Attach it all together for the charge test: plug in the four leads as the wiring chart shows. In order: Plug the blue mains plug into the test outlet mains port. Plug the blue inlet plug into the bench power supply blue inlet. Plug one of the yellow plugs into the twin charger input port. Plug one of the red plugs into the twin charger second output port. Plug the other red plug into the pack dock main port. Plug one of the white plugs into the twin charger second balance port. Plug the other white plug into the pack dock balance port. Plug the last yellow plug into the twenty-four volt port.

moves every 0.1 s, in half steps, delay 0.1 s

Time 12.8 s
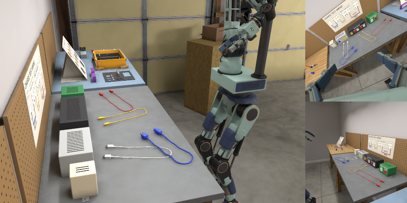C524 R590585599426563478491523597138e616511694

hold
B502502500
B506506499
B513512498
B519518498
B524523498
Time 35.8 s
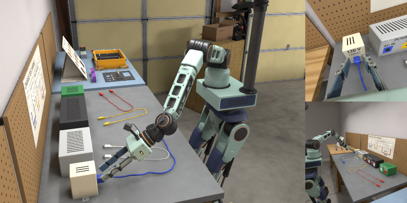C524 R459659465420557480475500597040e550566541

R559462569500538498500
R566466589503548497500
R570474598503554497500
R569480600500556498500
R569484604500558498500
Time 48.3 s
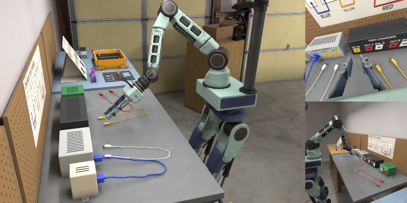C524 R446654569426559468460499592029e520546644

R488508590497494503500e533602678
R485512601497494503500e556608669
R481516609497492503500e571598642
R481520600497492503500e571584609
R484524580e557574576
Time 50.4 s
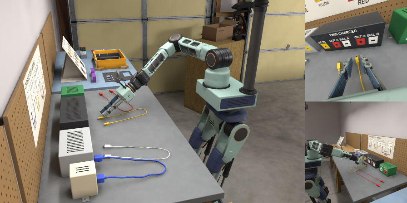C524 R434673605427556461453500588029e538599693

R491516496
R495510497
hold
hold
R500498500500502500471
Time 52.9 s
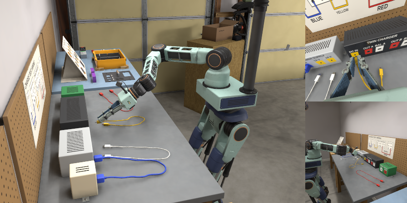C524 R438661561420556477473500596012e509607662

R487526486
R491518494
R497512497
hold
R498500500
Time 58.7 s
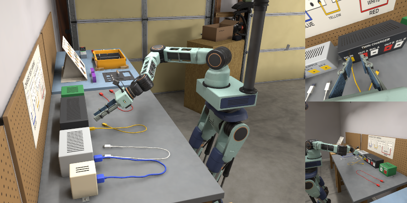C524 R434657572417555490487500599033e511605665

R493492608500532500500e523494533
R492494605500532500500e523496533
R490496605500532500500e522500528
R489498607502534500500e520502526
R489500607502534500500e515480520
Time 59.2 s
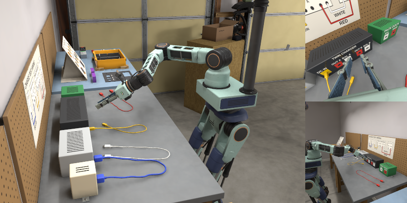C524 R431655601418555514517500599033e518605674

R490504605502532500500e512462518
R487502606502532500500e513472516
R487504606500532500500e513476514
R488504604500532500500e512470511
R488506604500532500500e507482506
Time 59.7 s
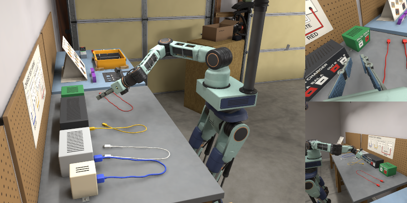C524 R428656630425554538545500589033e522596679

R488508604500534500500e510500511
R488512604502532500500e503488503
R488516602502532500500e499482498
R487514602501532502500e495492495
R488522598500530500500e497510497
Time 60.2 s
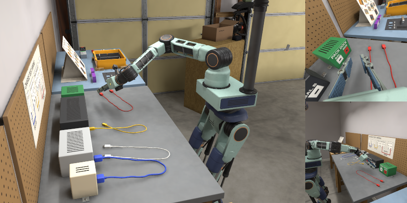C524 R425658659440553559570500571033e523594680

R490522580500526500500e493520494
R491522560500520500500e493520494
R495522538500512500500
R496518526502506500500e492500492
R497516514e494488492
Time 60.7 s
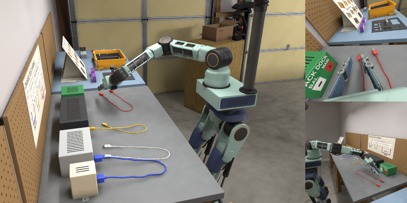C524 R422664677452553570583500556033e521597678

R499510506500500500500e495490495
Re500494500
hold
hold
hold
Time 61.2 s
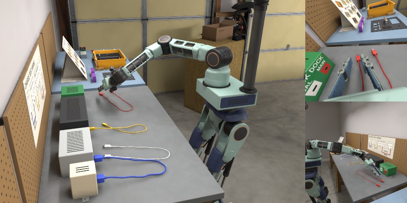C524 R422666678453553570583500556033e521596678

hold
R496510509
R491522518
R487532526500502500500
R487534526
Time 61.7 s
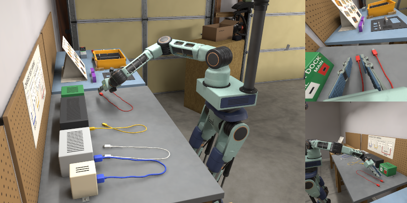C524 R421669681453553570583500556033e520598677

R488530522e498522501
R490520516
R495514511
R497508505e499492498
hold
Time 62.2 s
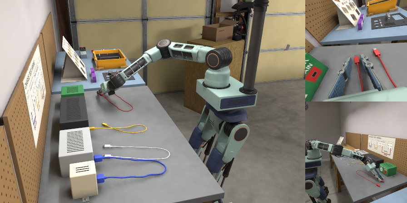C524 R418676685453553571583500555033e520601676

hold
hold
R500500500500500500467
hold
hold
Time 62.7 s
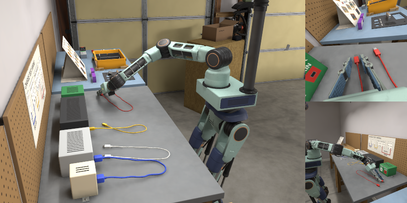C524 R418676686453553571583500555023e519601676

hold
hold
hold
hold
hold
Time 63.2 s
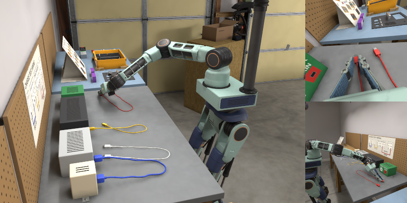C524 R418676686453553571583500555017e519601676

R500468494500492500500
R502436482500484500500e525450525
R506418458498472500500e535436532
R511418433500460500500e545430534
R515430409500454500500e546436530
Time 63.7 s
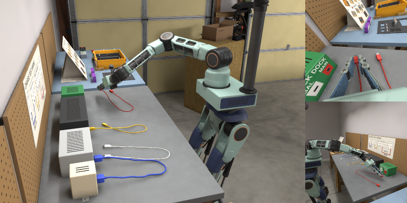C524 R419660677439553559570500571017e527587683

R518446395500454500500e536448520
R518462387500454500500e528462513
R517478383498454500500e522474510
R518490381498454500500e515484506
R516498378500452500500e509492504
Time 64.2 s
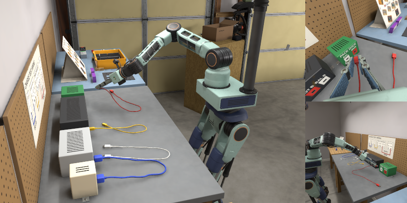C524 R424651646420553528534500594017e534578686

R516508380500452500500e503498503
R514518380498452500500e494512499
R507530382498454500500e486524497
R501540391498454500500e481532493
R495546412500460500500e483536496
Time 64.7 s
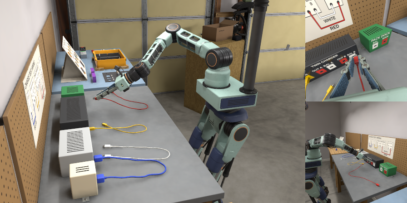C524 R427656614416553492491500600017e531581685

R491546440500470500500e484536496
R486540466498480500500e488532497
R488534482499488498500e494526500
R491522494500494500500e494518499
R495514497500498500500e496512499
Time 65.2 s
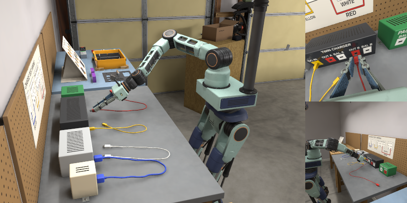C524 R424666605419554478474500596017e528589684

Re498506500
hold
hold
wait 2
R496502501
R491502502502500499500
